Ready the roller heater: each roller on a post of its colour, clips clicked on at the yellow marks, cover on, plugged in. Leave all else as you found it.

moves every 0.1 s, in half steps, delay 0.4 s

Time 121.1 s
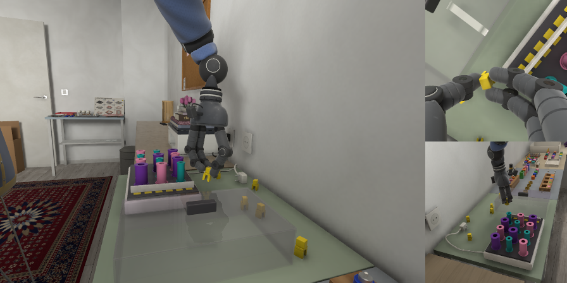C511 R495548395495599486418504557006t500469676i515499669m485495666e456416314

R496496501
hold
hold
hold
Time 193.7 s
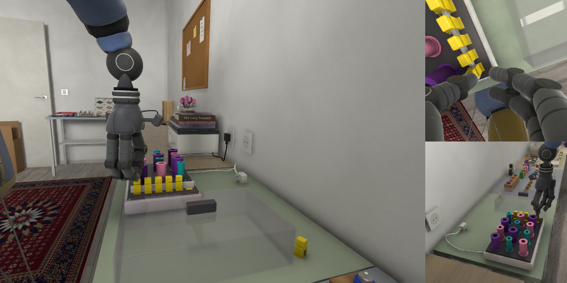C511 R450550381500600501487501401016t500461675i515499670m485499670e452426278

Rt500497502
hold
hold
R497504497t500498502e506482533
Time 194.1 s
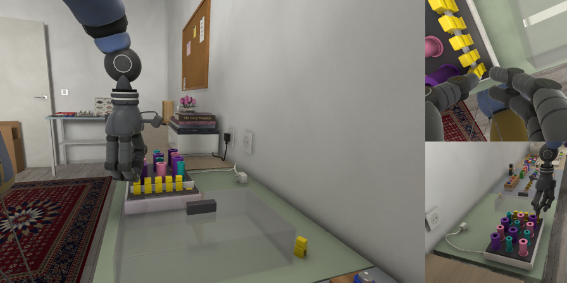C511 R450551381500600504488504401014t500463675i515499670m485499670e452428275

R497484497e496472530
R498480501489498501500e497474528
R497484505e499484518
R495496503e505498512
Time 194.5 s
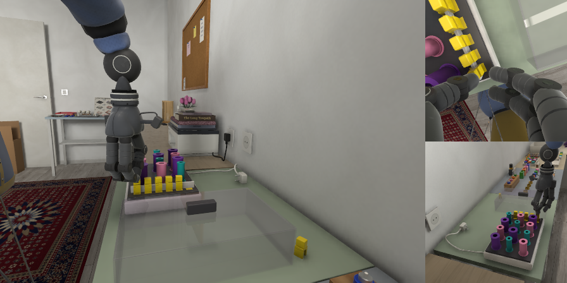C511 R450551380500600505488505401015t500462675i515499670m485499670e451429274

R496506501
R498514499
R498518501
R498520501
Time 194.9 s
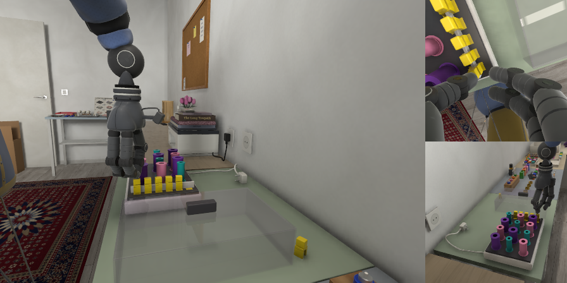C511 R450549381499600501489501401016t500461676i515499670m485499670e451425277

R498528499
R499534498
R497538497
R497538495
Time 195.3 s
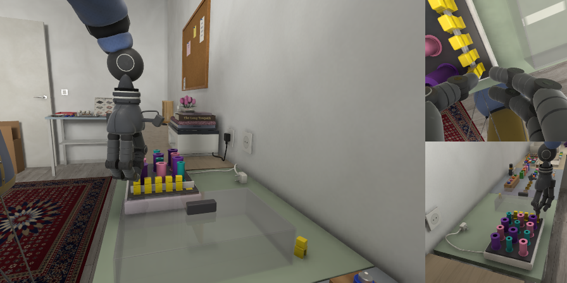C511 R450551381500600502489502401014t500463675i515499670m485499670e452427277

Rt500497503
hold
Rt500498502
R497530495
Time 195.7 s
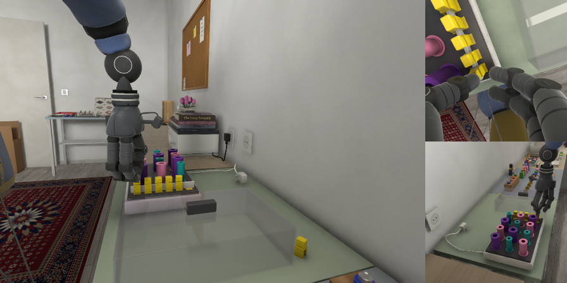C511 R450551382500600505489505401012t500465673i515499670m485499670e452429275

R497506495e506478541
R497482495
R498476501
R497480505
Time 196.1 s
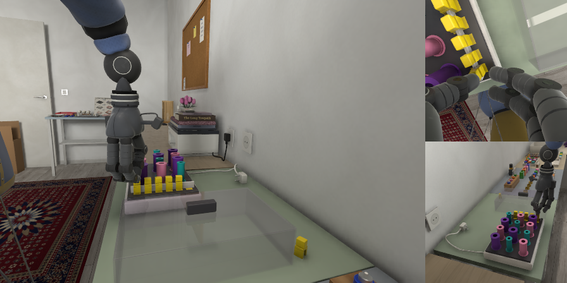C511 R450552382500600506489506401013t500465672i515499670m485499670e452430273

R495496505
R495508503
R498516501
R498522499
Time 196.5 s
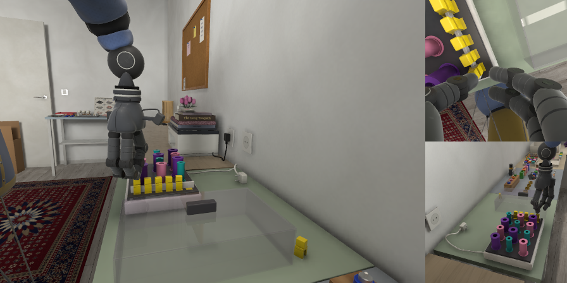C511 R451549381499600501489501401015t500463674i515499670m485499670e451426277

R498524499
R498532499498500499500
R499540498
R497544495t500498502
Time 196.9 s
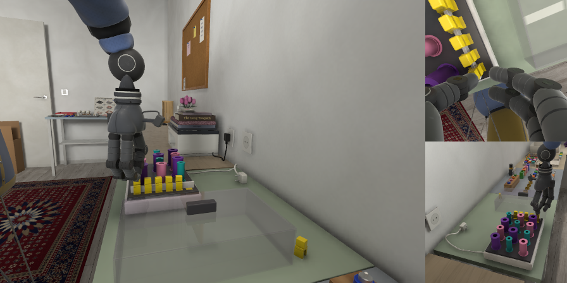C511 R450551382499600501489501401014t500464674i515499670m485499670e452427279

R498544493
hold
hold
Rt500498503
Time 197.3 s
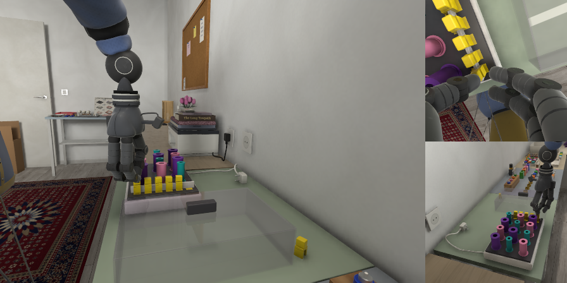C511 R450552382501600505489505401011t500466671i515499670m485499670e453429276

R498534493e518492548
R498506493e505476543
R497474495e493466533
R497456497e488464524
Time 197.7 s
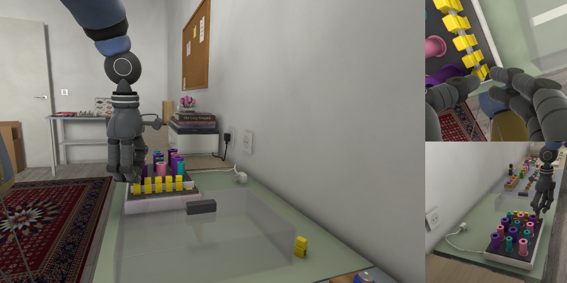C511 R450552382500600507489507401011t500466669i515499670m485499670e453431274

R496448501492502500500e485466511
R498452501496514501500e485476502
R504460499498526501500
R516468496498534501500
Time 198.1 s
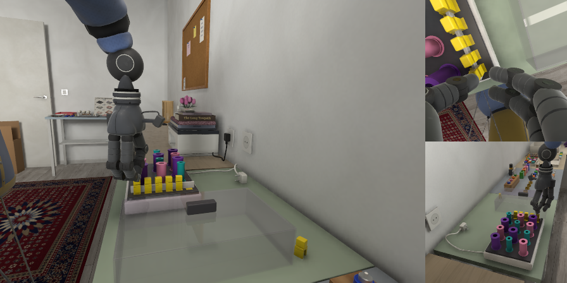C511 R451548381499600502489502401013t500464672i515499670m485499670e450426276

R522474493498538501500
R527480493498538501500
R531484494498538501500e498502491
R533486492498538499500e498502491
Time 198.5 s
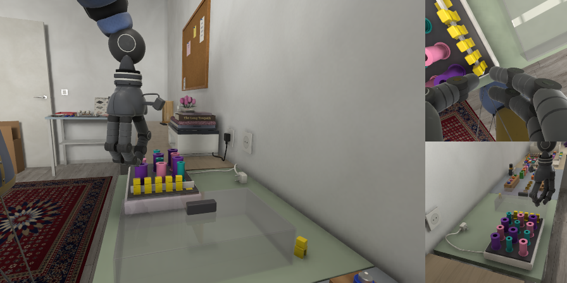C511 R452539381499600500472500404013t500464672i515499670m485499670e447422276

R536488491498538499500e501508490
R536490491498538499500e503510490
R537492491498538499500e504510493
R538492489498538501500e504510493
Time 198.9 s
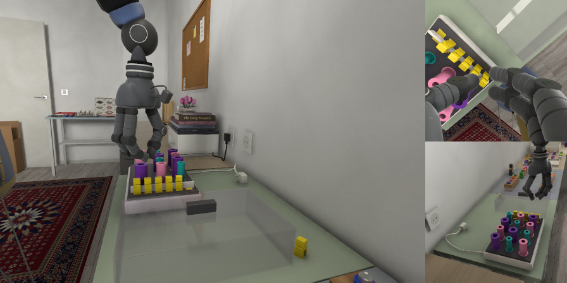C511 R459536379497600500449498414013t500464672i515499670m485499670e447422275

R540494488498538501500e504512493
R542494488498536499500e505512495
R542496490498536499500e507510496
R540496490498538499500e507510498
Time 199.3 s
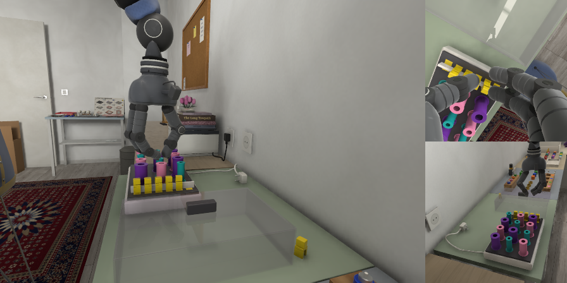C511 R468534376496600499423496436013t500464672i515499670m485499670e447423273

R542498488498538499500e497494503
R542498488496538499500e493482511
R542496488496538499500e499490510
R544500489498538499500e507506506
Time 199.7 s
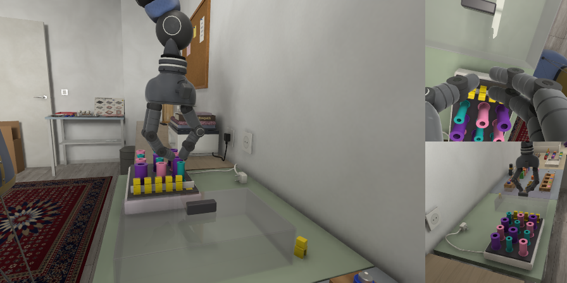C511 R477534374495600499410495457013t500464672i515499670m485499670e448424273

R544502489498538499500
R544502489496538499500
R540502490496534499500
R524500494498522499500
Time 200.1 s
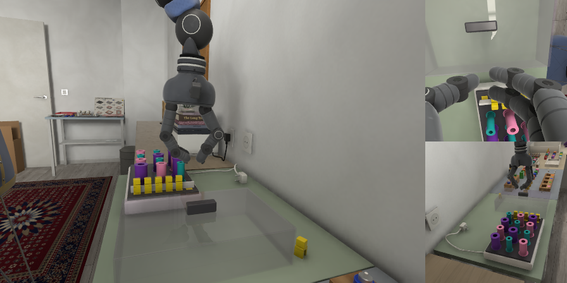C511 R488534370494600499401494489013t500464672i515499670m485499670e447422275

hold
hold
hold
hold
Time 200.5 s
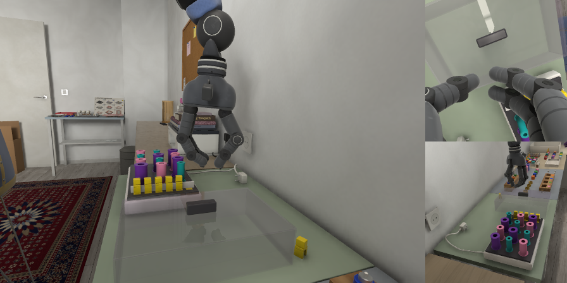C511 R497535368493600498401493513013t500464672i515499670m485499670e450425276

hold
R518500496498516499500
R538502489498532499500
R547504487498538501500e514512510
R545506487496538501500
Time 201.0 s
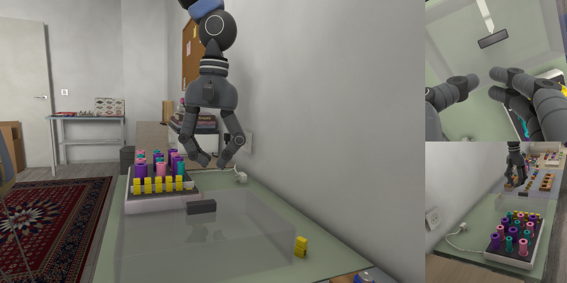C511 R497535368493600498401494513013t500464672i515499670m485499670e450425276

R542504490496538499500
R542506488496538499500
R545508487496538499500
R544508489496538499500
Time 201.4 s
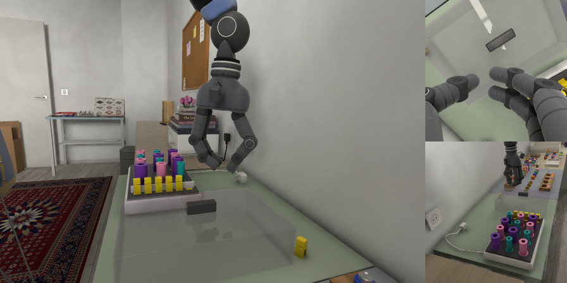C511 R506536366492600498407493535013t500464672i515499670m485499670e452427278

R542510488496538499500e516514517
R542510490496538499500e510500525
R542510490496538499500e508492531
R542510488494536498500e514504526
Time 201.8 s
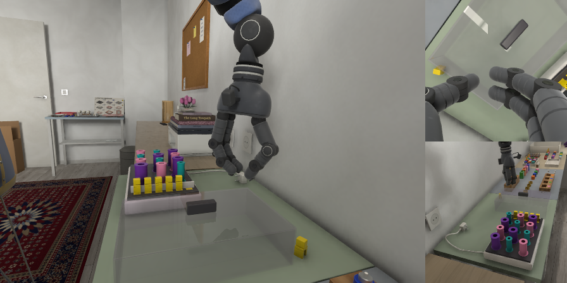C511 R516538363491600498421494561013t500464672i515499670m485499670e456430281

R540512488494536498500e519518522
R540518488496538499500e522526518
R540518490496538499500
R537518491496538499500
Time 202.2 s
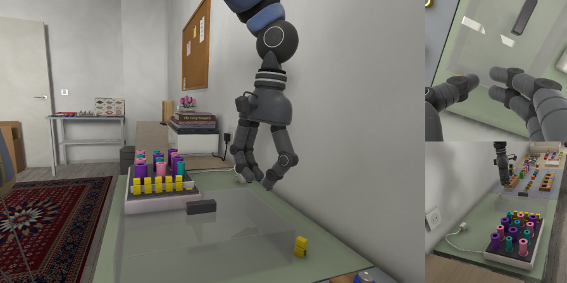C511 R524541360490599498439496579013t500464672i515499670m485499670e457429285

R536520491494538498500
R534522490494538498500
R533526492494538498500
R531530492496536499500
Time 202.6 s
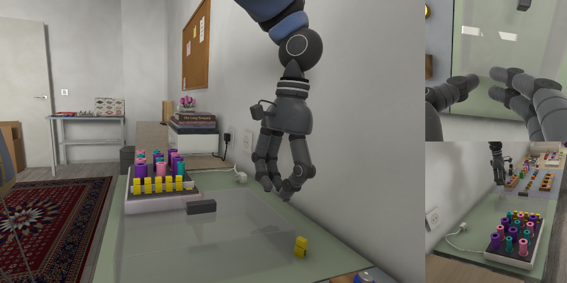C511 R534545357489599497464499593013t500464672i515499670m485499670e461433290

R526534494496536499500e520534518
R520538495494538498500
R513538497494532498500
R507536498496526499500
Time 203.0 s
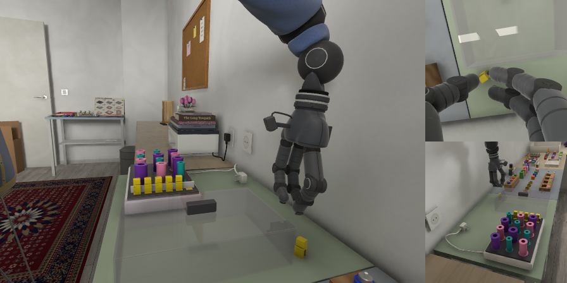C511 R543552355488599496497503600013t500464672i515499670m485499670e467441294

R502520501499514498500
hold
hold
R496494501500500500500
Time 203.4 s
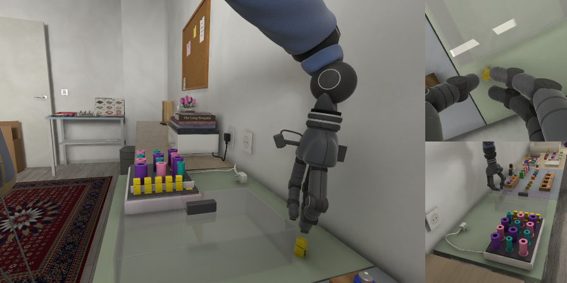C511 R547560354487599496520507598013t500464672i515499670m485499670e470446296

R498496499
R498502499
R496510499
R494516498
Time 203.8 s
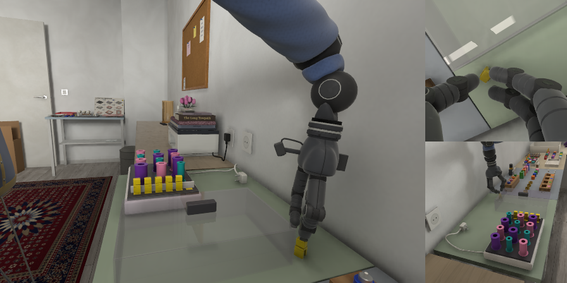C511 R548563354488599496526507596013t500464672i515499670m485499670e470448296

R496520499
R498518501
R498514501
R498506501
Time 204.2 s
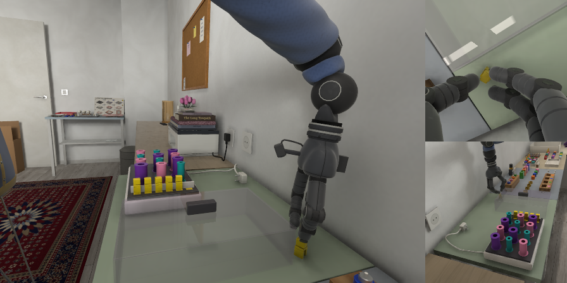C511 R548564353487599496526507596013t500464672i515499670m485499670e471449295

R498500501
hold
hold
hold
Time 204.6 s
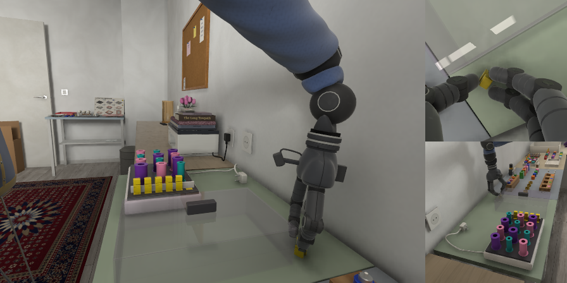C511 R548568353487599496526507596013t500464672i515499670m485499670e471452295

Rt500498503i500497497m500497497
Rt500504503
Rt500504504
Rt500504502
